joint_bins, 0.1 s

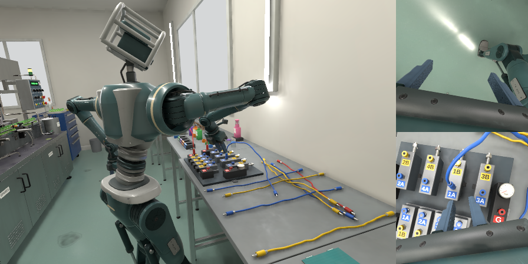R joints 99 33 -118 122 54 -72 106, 443 -120 976, 48 -6 -88, -11 -99 1, 27. L joints 73 104 -146 127 -150 36 -127, 88 404 791, 0 -2 -100, 0 -100 2, 110. Torso joints 473. Base. Camera -429 -783 1332, 70 67 -22, 68 -73 -6

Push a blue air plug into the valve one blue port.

131 142 126 122 154 137 86 63 128 128 128 128 128 128 128 255 128 128 128 128
